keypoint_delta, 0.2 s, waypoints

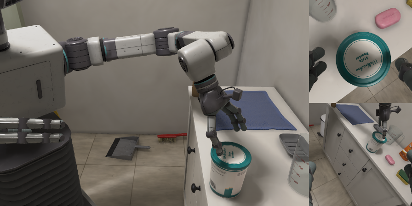R -220 301 404, 71 44 55, 70 -43 -57, 126, tips 0 -75 146, 12 74 147, -12 74 147. L 203 447 572, 43 86 -27, -64 7 -77, 102, tips 0 60 146, 12 -59 147, -12 -59 147. Camera 626, 0 51 86, 100 0 0

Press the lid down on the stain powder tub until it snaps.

R499500500501500501501500501 L474464520488500478519496516t500515500i500487500m500485500
